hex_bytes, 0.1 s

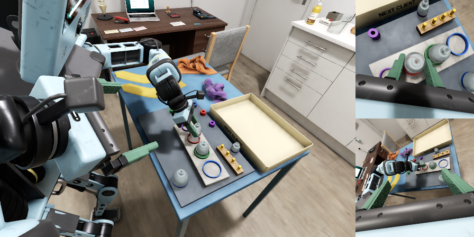R -63 218 221, 51 50 70, 57 41 -71, 110. L 109 547 501, 56 82 -14, -23 0 -97, 41. Base. Camera 638, 5 70 71, 100 -7 0

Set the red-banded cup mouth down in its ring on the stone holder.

8008008008008008000007C0801846800800800AA8800800800
